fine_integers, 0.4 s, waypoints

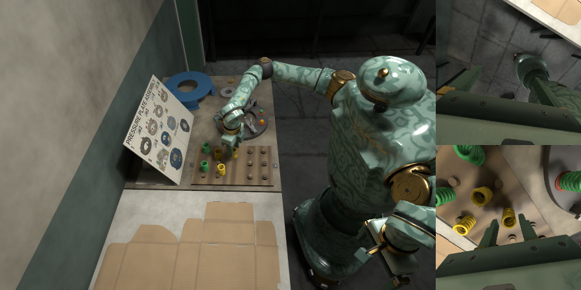R 539 -182 50, 0 0 -100, -61 -79 0, 43. L 284 378 220, 0 0 -100, 0 -100 0, 110. Base. Camera 633 543 925, -3 -66 -75, -99 14 -8
53856,-18190,4971,-29723,10165,30,4317,28439,37838,22046,31416,14,4,11000,0,0,0

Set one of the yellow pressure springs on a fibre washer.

53802,-18211,3919,-29708,10176,9,4317,28438,37850,22047,31417,15,13,11000,-3,7,1
